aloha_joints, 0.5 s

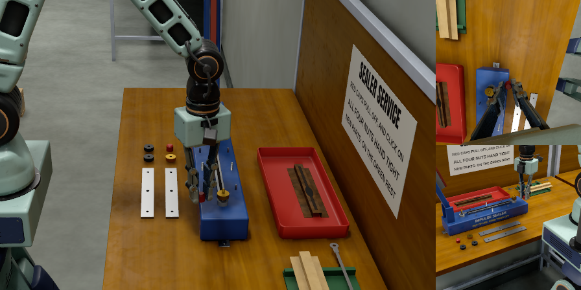R joints -7 17 -2 125 1 38 73, 413 36 112, 1 1 -100, -93 -36 -1, 17. Torso joints 384. Base. Camera 324 -1057 806, 9 88 -47, 100 -9 4
[-0.123, 0.289, -0.037, 2.175, 0.025, 0.665, 1.269, 0.12, 0.384, 0.000, 0.000, 0.000]

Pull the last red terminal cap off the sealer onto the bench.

[-0.127, 0.291, -0.115, 2.340, 0.068, 0.506, 1.478, 0.00, 0.384, 0.000, 0.000, 0.000]
